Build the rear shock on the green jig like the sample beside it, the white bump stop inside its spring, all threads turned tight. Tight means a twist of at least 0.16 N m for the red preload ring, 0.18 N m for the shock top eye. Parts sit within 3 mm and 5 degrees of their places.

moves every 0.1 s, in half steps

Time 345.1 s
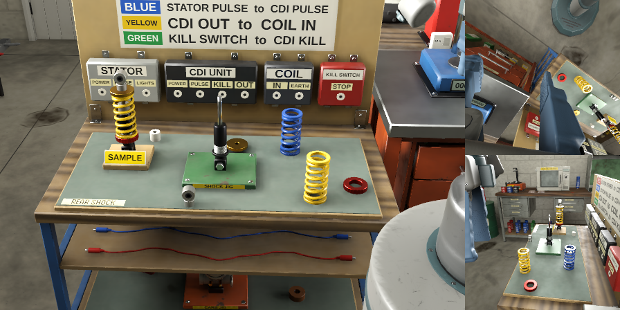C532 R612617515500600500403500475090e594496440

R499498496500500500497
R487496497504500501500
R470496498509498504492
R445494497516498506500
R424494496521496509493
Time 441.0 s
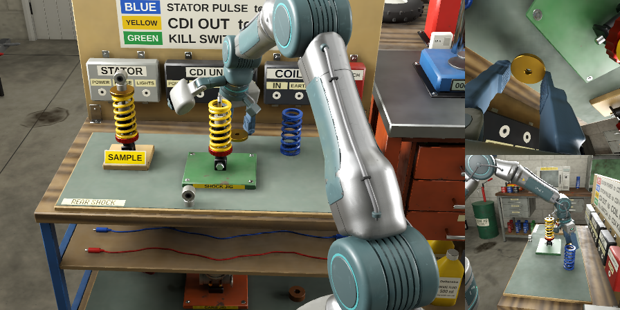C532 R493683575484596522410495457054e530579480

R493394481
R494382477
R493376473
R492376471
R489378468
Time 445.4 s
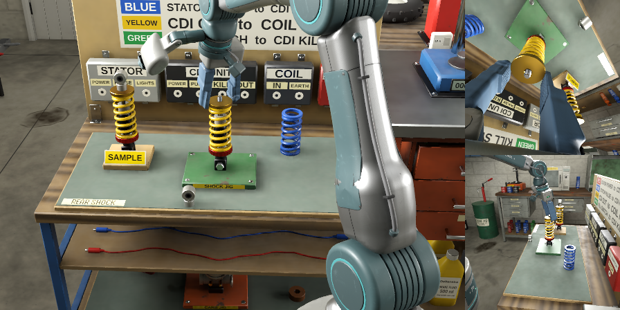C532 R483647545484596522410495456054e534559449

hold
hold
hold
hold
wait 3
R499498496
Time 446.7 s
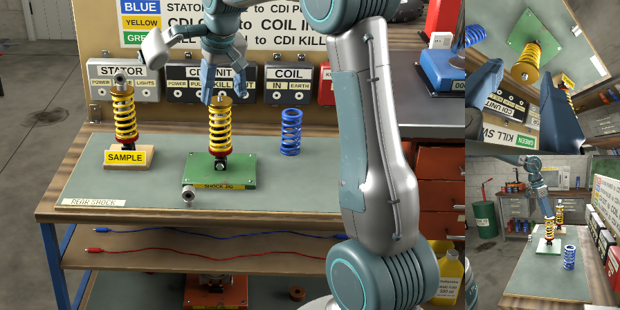C532 R485641537485597521409495458064e537555441

R489504422488526493500
R463552434481536491493
R451584445478540489500
R454588446481538491494
R461590449482536495500
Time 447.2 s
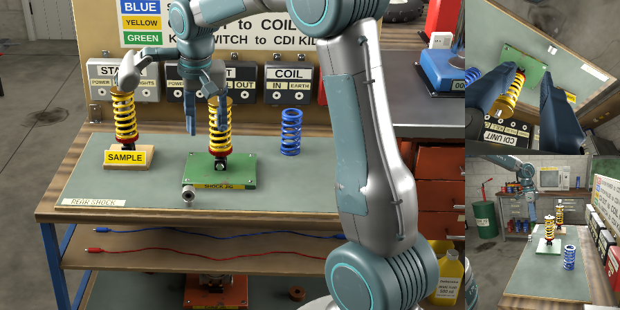C532 R477654520497599510401498487044e531557441

R465592456482532497497
R475588470487524497500
R484576480491514498500
R494554487496506501500
R500532494
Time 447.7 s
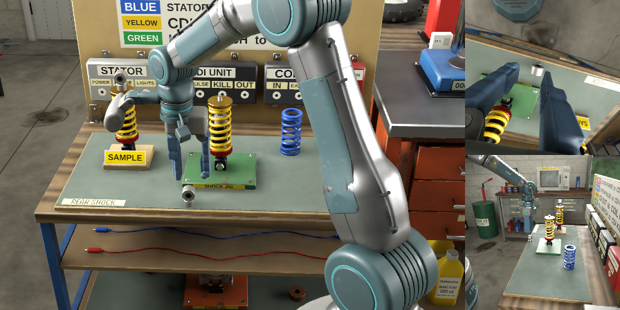C532 R470676513501600500400501507041e522562450

R504516499
R502508499
R502502499
hold
hold
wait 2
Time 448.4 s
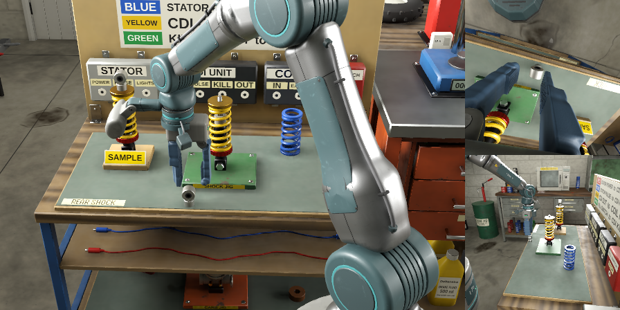C532 R471678513500600500400500506041e521563450

R499500498500496500500
R497502497500488500500
R493508498500480500500
R491514498500474500500
R494528500500482500500
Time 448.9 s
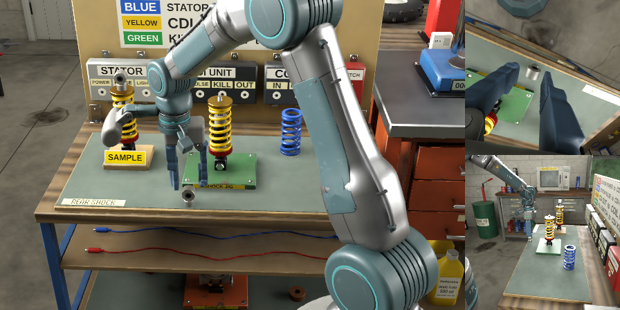C532 R469681513501600500400501491041e519564452

R500536500
R506532498
R506520498501500502496
R508508498
R512502499
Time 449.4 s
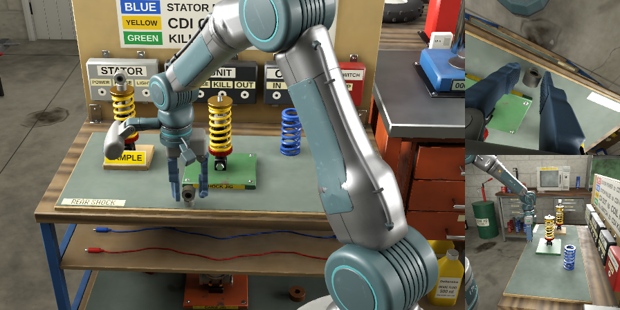C532 R469688513500600500400500490037e517566454

R510498499
hold
hold
R502498499500500500462
hold
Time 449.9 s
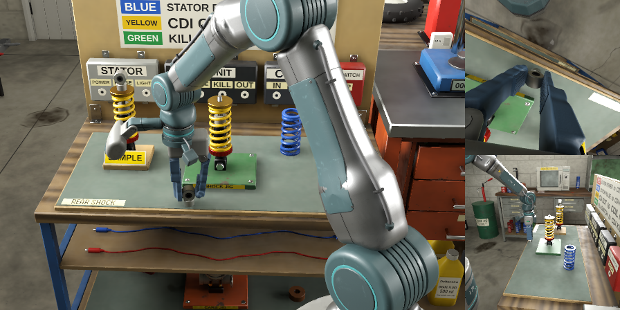C532 R470688513500600500400500490027e518566454

hold
hold
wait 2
R501480498
R502458499
R505434505502498499500
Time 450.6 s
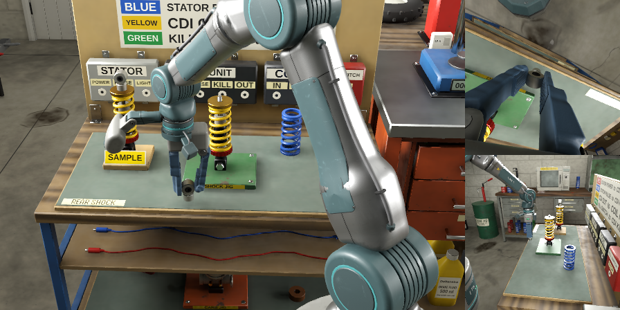C532 R470683513500600500400500490027e519564453

R510420512500494500500
R515402523500490500500
R521390530499488498500
R521382531499486498500
R522382533500486500500
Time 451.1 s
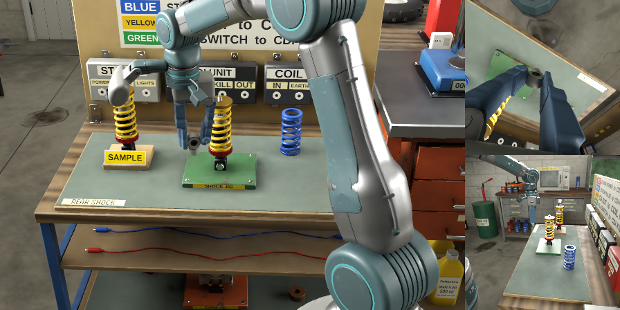C532 R474656520500600500402500480027e526560447

R523386539500484500500
R530392550500482500500
R539410566499478498500
R549428578499476498500
R545450573500478500500
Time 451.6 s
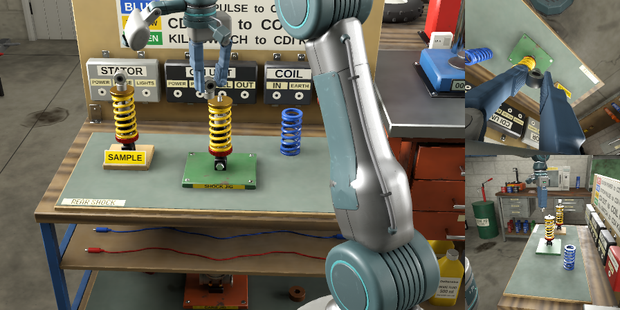C532 R484632536500600500408500462027e529561452

R537466558500482500500
R525480539500488500500
R514488521
R507494509502498499500
hold
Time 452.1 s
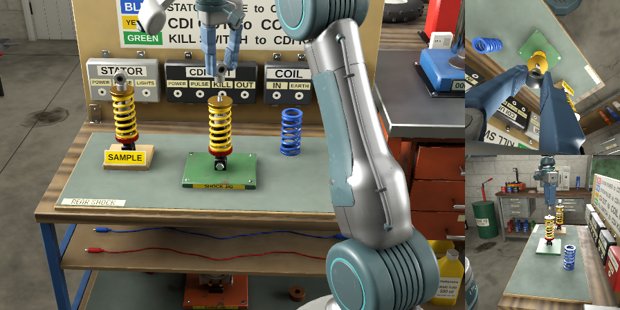C532 R488628543500600500411500455027e530564458

hold
hold
hold
R503500497498500501500
R503504495
R503506495496500499500
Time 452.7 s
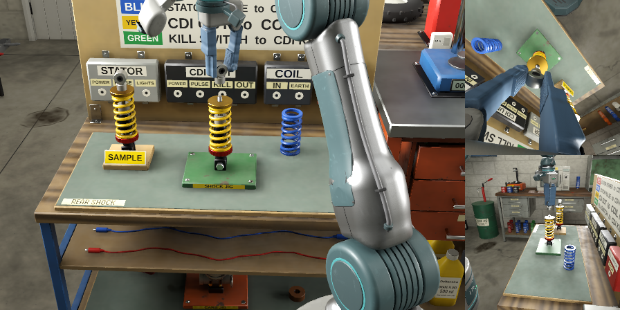C532 R488629543500600499411500455027e530564458

R501508496
R501508498
R501508498
R503508497
R501508498
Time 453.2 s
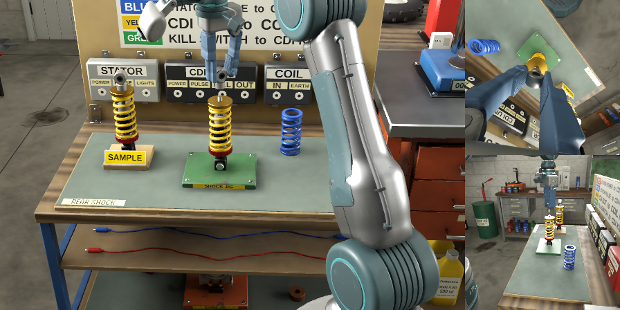C532 R488632543501600498411500455027e529564459

R501508498
R501508498
R501508498
R501508498
R501508498
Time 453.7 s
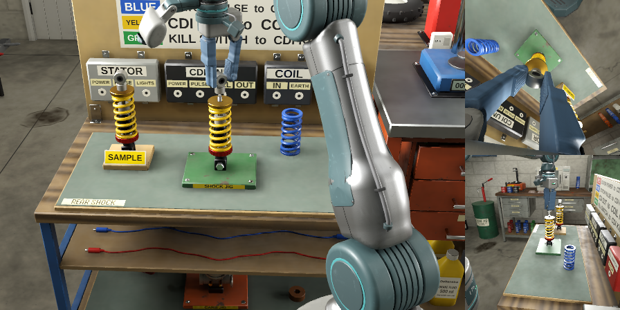C532 R488635543501600498411500455027e529564459

R504508499
R504508499
R501510498
R501508498
R501508498
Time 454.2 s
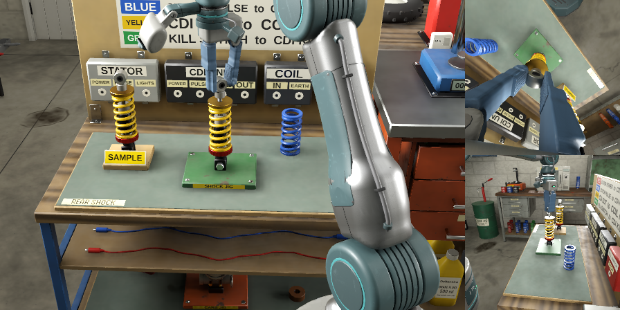C532 R488637543501600498411500455027e529564459

R503508497
hold
hold
R501500498500524500500
R501500502500552500500
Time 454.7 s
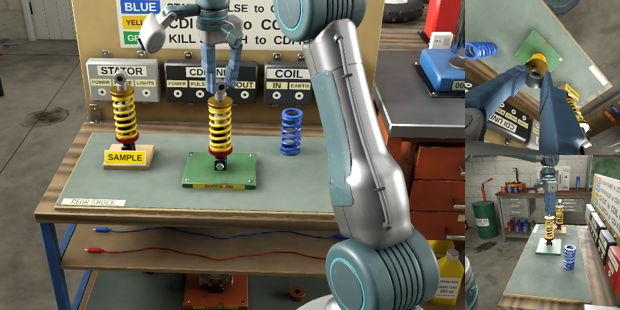C532 R488638543500600498406499465027e529564459

R502500506500582500500
R503500510500604500500
R505500511500616500500
R509500510500618500500
R513500509500620500500
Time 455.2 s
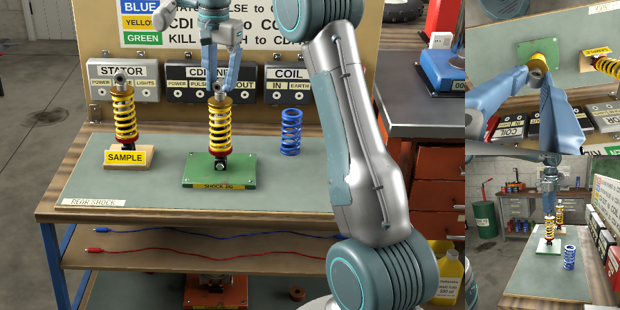C532 R488638547498600499418499557027e529566461

R515500508500620500500
R518500505500618500500
R519500503502618499500
R520500498502618499500
R522500496502618499500
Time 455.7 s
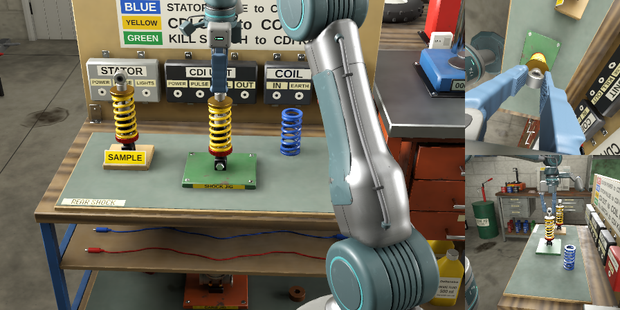C532 R491638548498600501511499599027e531565461

R521500492502618499500
R520500490500616500500
R518500489499594498500
R514500490499568498521
R512500490499538498500
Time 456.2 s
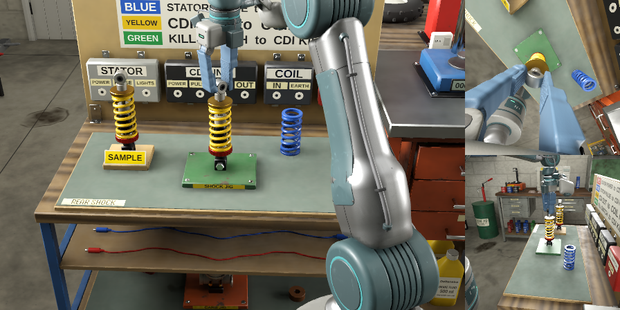C532 R494639547499600502581499558037e532563459

hold
hold
hold
hold
hold
R507496502498500501500
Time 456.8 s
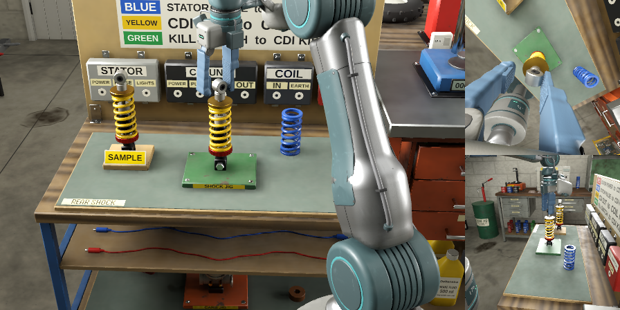C532 R495639547500600502583499556048e532563458

R512494507496496499500
R508494508496476499500
R498496507498450501500
R488498508500418500500
R484498509500394500500
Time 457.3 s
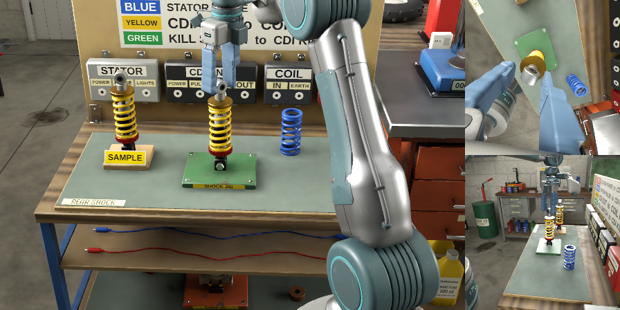C532 R495638549500600500558500581048e531565462

R481498505500384500500
R480496502500382500500
R478496496500380500500
R479498491500380500500
R482498486501382502500
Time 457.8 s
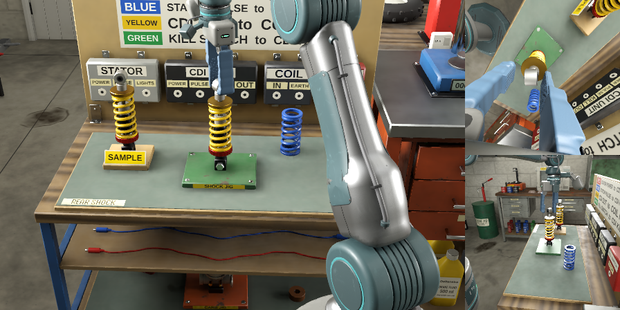C532 R489638549501600500455501590048e528567463

R485498483499382502500
R490496480498382501500
R492498479500380500500
R497498476500380500500
R503496474498382501500
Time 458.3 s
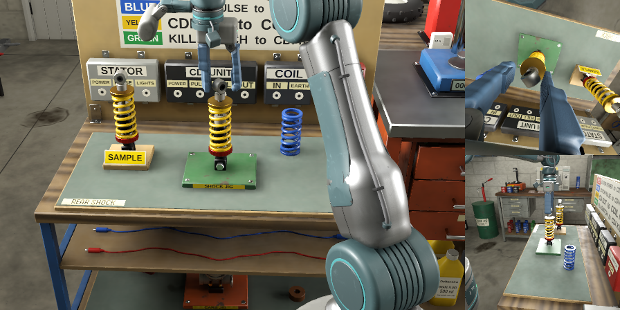C532 R486638545501600501400501502048e528565460

R508496477498382501500
R513498478498382501500
R516498481498382501500
R520498484498382501500
R522496490500380500500
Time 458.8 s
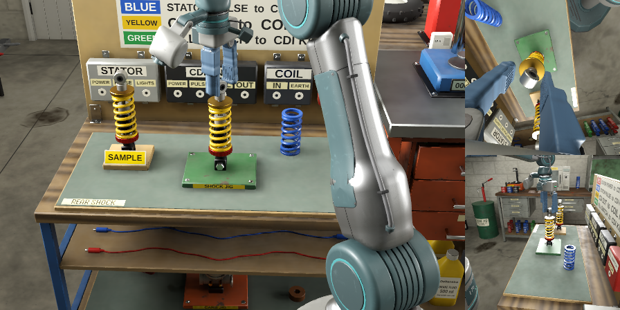C532 R489638540500600500452500412048e531562455

R523496492499384498500
R519498495499406498500
R515498500499432498480
R507496509500464500500
R500498515500488500460
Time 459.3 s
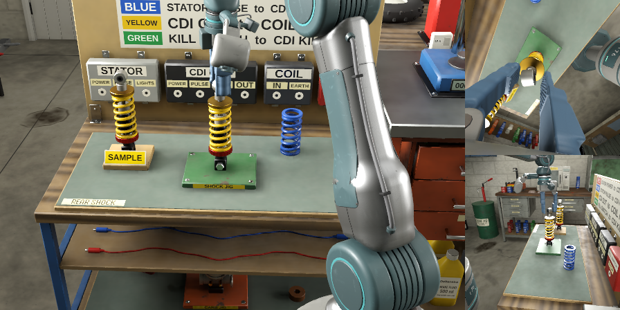C532 R493638540500600501524501403034e533561454

R497498511500498500466
R501498502
hold
R500494494500502500500
hold
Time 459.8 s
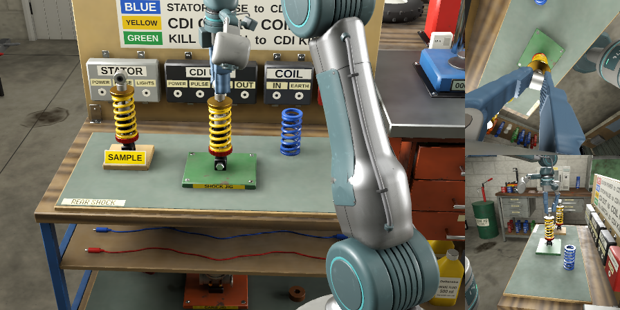C532 R492639543500600500525500403018e532562456

hold
R498494492500524500500
R493494491500554500500
R492494492500584500500
R490494494500606500500
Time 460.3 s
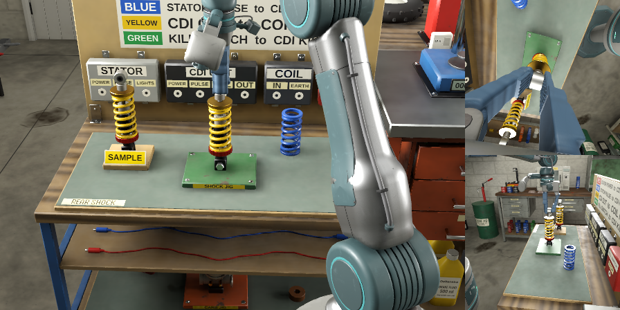C532 R491639542501600500481500402018e531563457

R489494497502618499500
R490494501502622499500
R492494502502622501500
R493494506502622501500
R498494507502620499500
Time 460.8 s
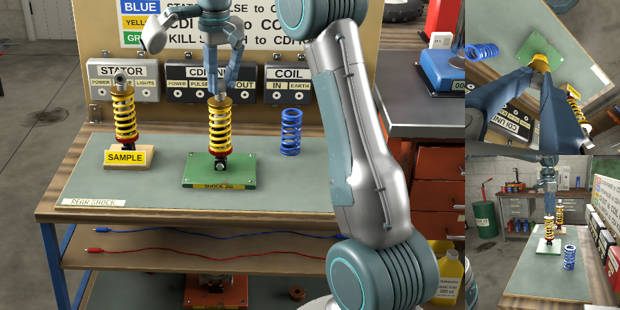C532 R489639544500600499404500472018e530564458

R500494508502620499500
R503494510504618499500
R507494509504618499500
R510494507501620498500
R512494507501620498500
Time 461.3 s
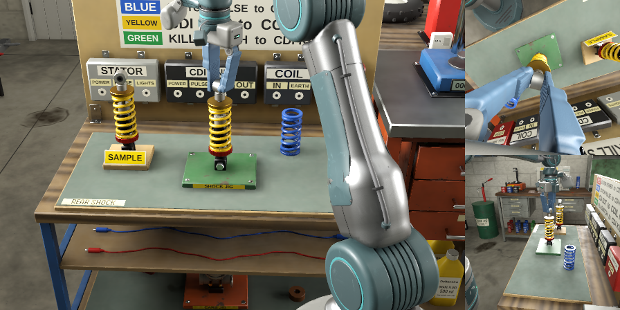C532 R489639546499600499431500573018e530565460

R516494504501620498500
R517494501501618498500
R518494499501618496500
R519494495499618496500
R521494492499620498500
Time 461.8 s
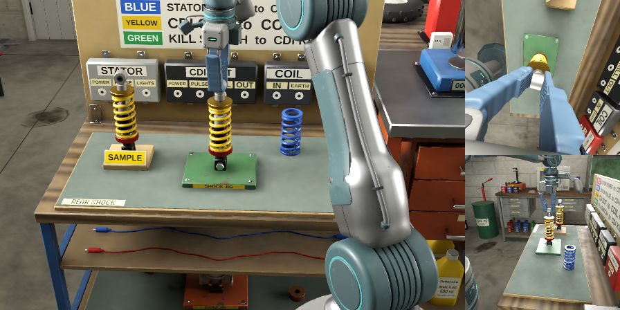C532 R491639547499600500533500595018e531565460

R520494488499616496500
R515494487499594496500
R513496488498568499529
R511496489498536499500
hold
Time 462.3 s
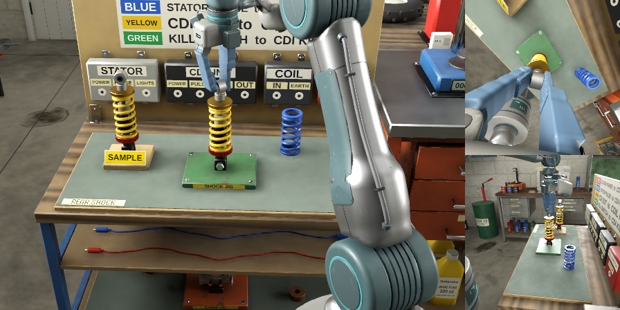C532 R493639546500600501583500555025e532564459

hold
R501498498
hold
hold
hold
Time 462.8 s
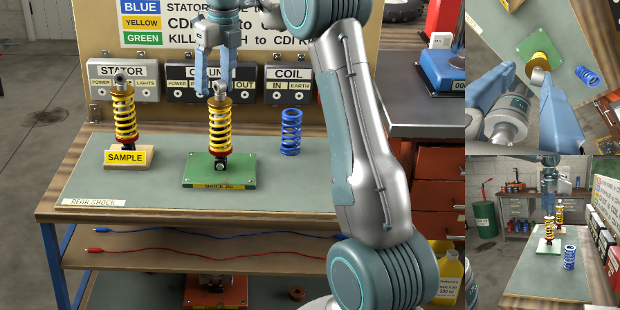C532 R494639546500600500583500556047e532564459

R512498505
R520498511500496500500
R514498513500478500500
R500496508500452500500
R490498507500420500500
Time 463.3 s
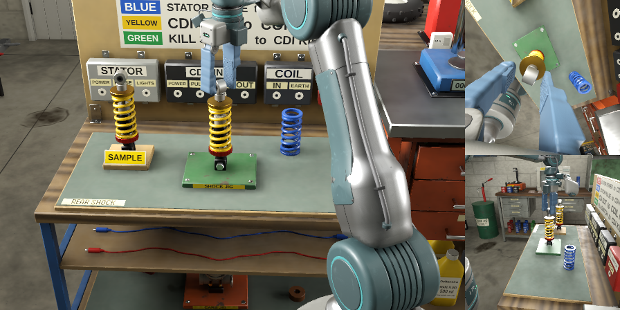C532 R495638548500600500567500574047e532565461

R484498509500398500500
R481498505500388500500
R480498502500386500500
R481498497500384500500
R479498493500384500500
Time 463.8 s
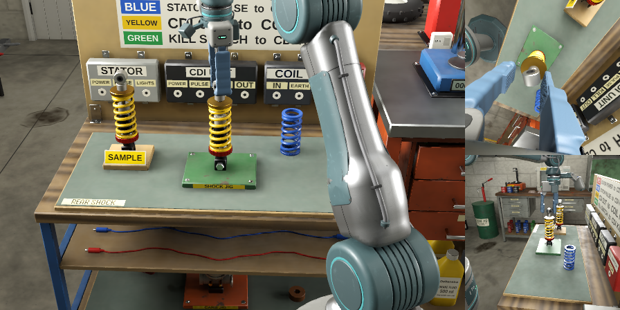C532 R490639550501600500470501595047e529567463

R482496488501384502500
R486496485499386502500
R489496482498386501500
R490498480500386500500
R496498476500386500500
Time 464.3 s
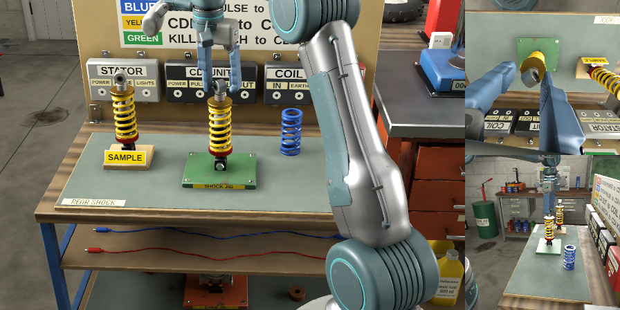C532 R486639546501600501402501521047e528566461

R501496475498386501500
R506496476498384501500
R509498479498384501500
R513498480498386501500
R518498483498386501500
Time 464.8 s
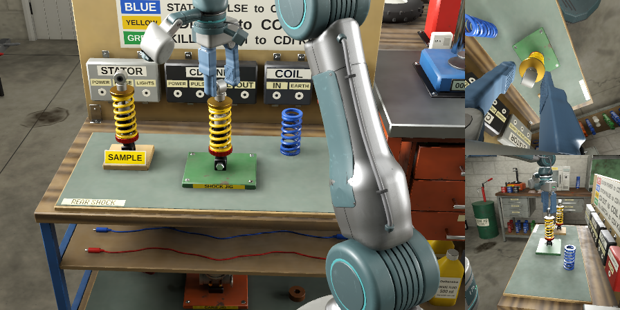C532 R488639540500600500433500426047e530563456

R521498486500386500500
R522496490500386500500
R524496496499386498500
R525498499499384498500
R522498504499384498500
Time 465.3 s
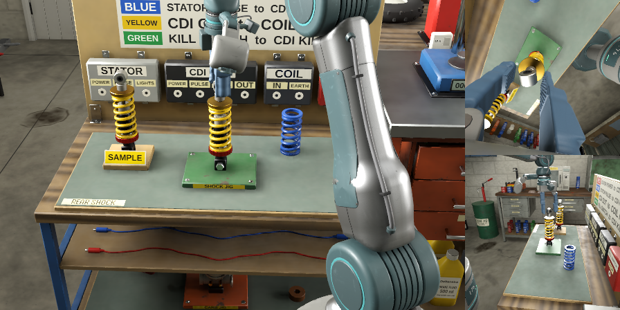C532 R493639539500600501532501405047e533561453

R521496507499386498500
R518498512499386498500
R516498514500386500500
R511498518500384500500
R507496519500388500500
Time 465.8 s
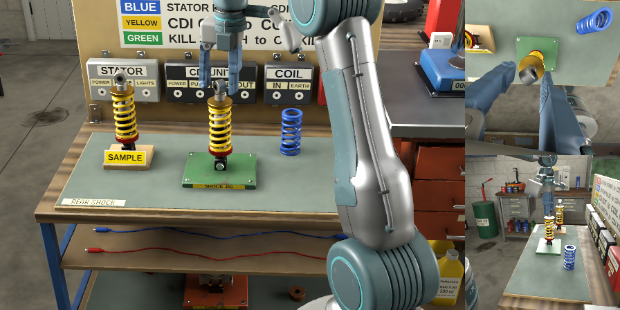C532 R497638543500600500598500481047e534562456

R502498516499408498500
R499498511500434500480
R492498502502464499500
R487498497502488499460
R488498495500500500466
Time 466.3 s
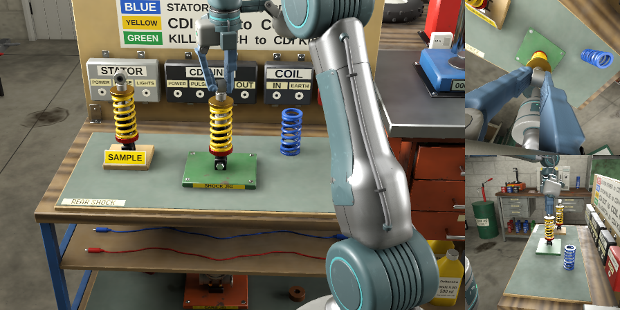C532 R494639545500600500597500522019e532563458

R499496498
R503494497
hold
hold
R505494496500524500500
R505494495500552500500
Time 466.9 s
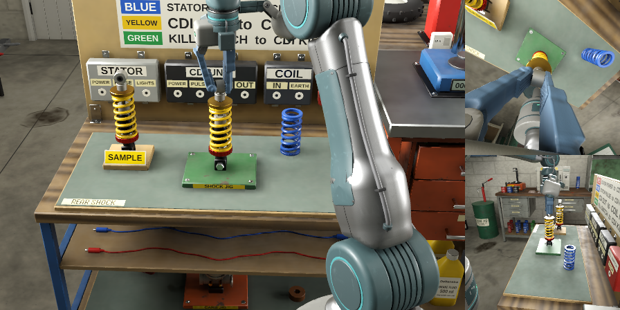C532 R494639545501600500599500516018e532563458

R506494492502582501500
R504494491502604499500
R504494491500616500500
R502494491500618500500
R502494491500618500500
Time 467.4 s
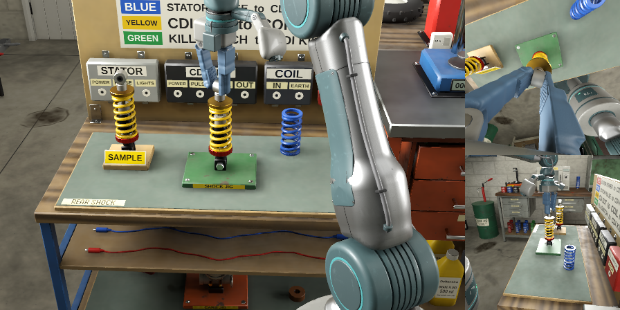C532 R493639543500600500581500441018e532563457

R500494492502618499500
R500494494502618499500
R500494494500618500500
R501494496500618500500
R501494498502618499500
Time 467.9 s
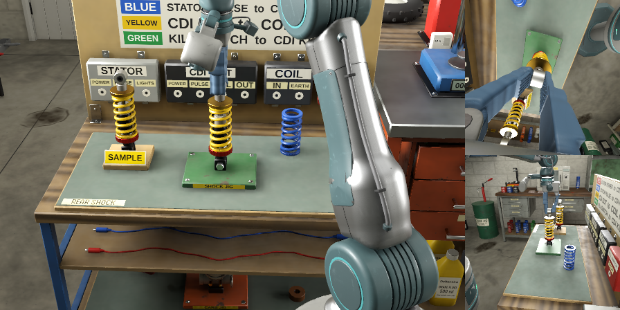C532 R490639543500600500479500402018e531563457

R501494498502620499500
R502494499502620499500
R502494501500618500500
R505494503500618500500
R505494503502618499500
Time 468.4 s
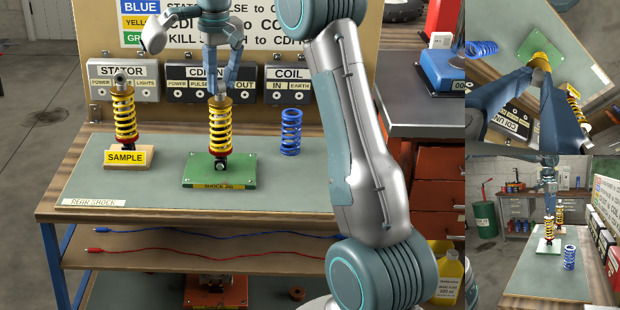C532 R489639545500600500405500470018e530564459

R507494502501618498500
R507494502499618498500
R509494502499620498500
R511494501499620498500
R510494499499618498500
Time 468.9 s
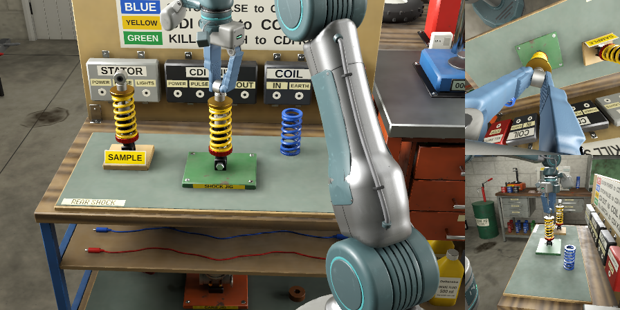C532 R490639547499600500428500569018e530565460

R512494499499618498500
R512494497499618498500
R511494495499618498500
R510494493499616498500
R510494493499616498500
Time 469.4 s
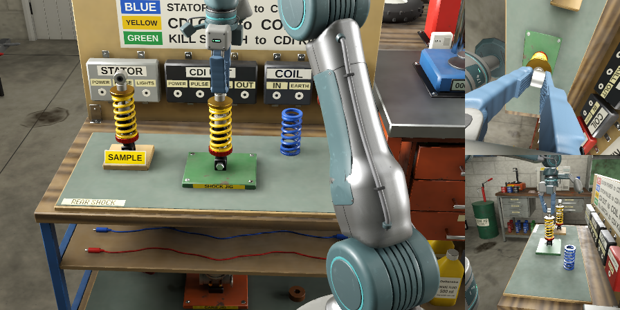C532 R492639547499600500524500597018e531565460

R510494491499614498500
R508494492499594498500
R507494494499568498529
R505494496499536498500
hold
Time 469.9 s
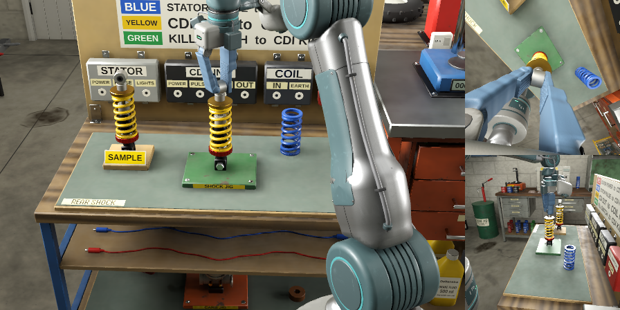C532 R494639546500600501583500556019e532564459

hold
hold
hold
hold
hold
R512498505
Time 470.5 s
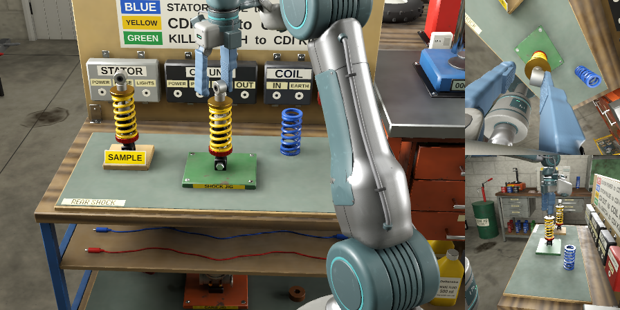C532 R494639546501600500583499556047e531564459

R520498511500496500500
R514498513500478500500
R500496508500452500500
R490498507500420500500
R484498509498398501500
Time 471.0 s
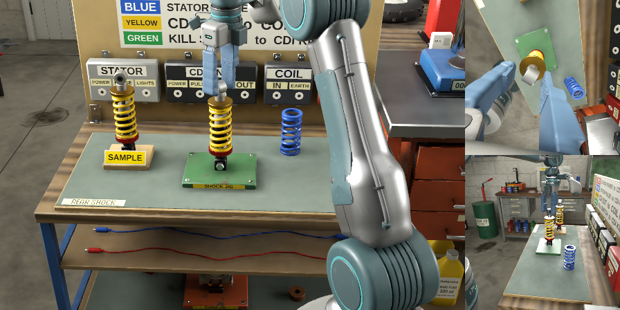C532 R495639549501600500552500586047e531565462

R481498507498388501500
R480498502501386502500
R480498495501384502500
R481496493500384500500
R480498489500384500500
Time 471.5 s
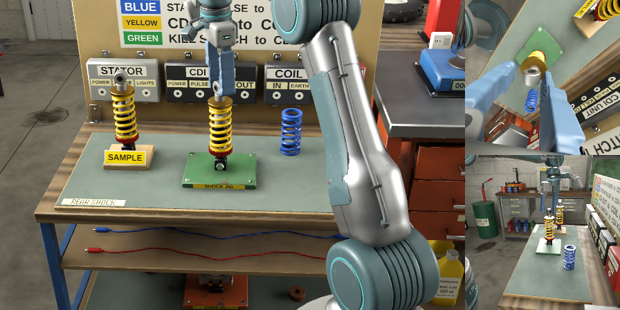C532 R489639549501600500451501587047e529567464

R484498486501386502500
R488496480501386502500
R492496479498386501500
R496498476498384501500
R500498477498384501500
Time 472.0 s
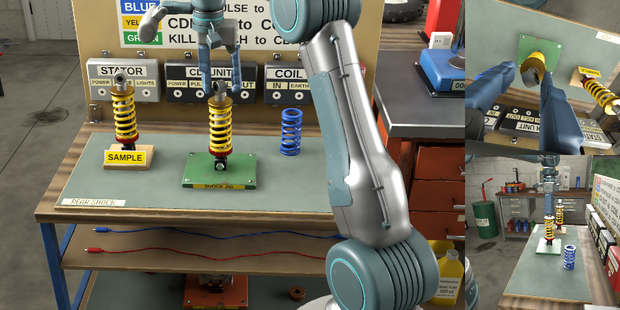C532 R486639545501600500400501500047e528566460

R506496476500386500500
R510496476500386500500
R515498479498386501500
R518498483498386501500
R520498488498386499500
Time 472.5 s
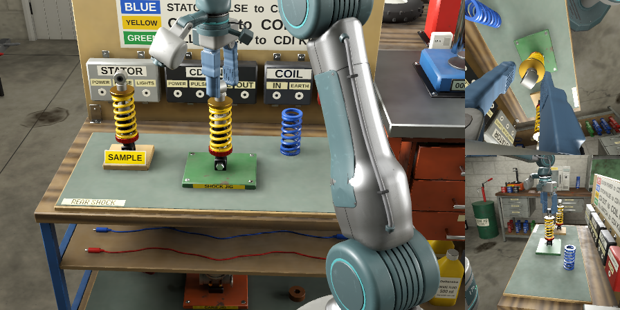C532 R489639540500600500450500414047e531562455

R522496490499384498500
R524498496500384500500
R525498499500386500500
R522496504499386498500
R521496507499384498500
